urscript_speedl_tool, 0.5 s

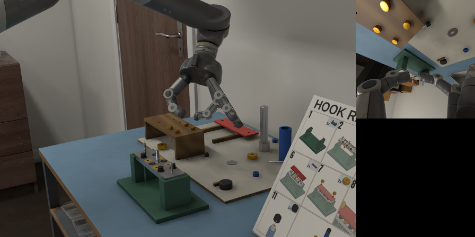R 9 398 1245, -29 81 -52, 92 7 -40, 23, tips 0 -25 157, 30 125 157, 0 22 160, -30 123 159. Base. Camera 540, -2 31 95, 100 5 0

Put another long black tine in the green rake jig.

speedl(in_tool([0.059, 0.017, 0.002, 0.11, 0.32, 0.99]), a=5)
rq_move(216)
set_thumb([0.000, 0.000, 0.000])
set_index([0.000, 0.000, 0.000])
set_middle([0.000, 0.000, 0.000])
set_ring([0.000, 0.000, 0.000])
set_base([0.000, 0.000, 0.000])
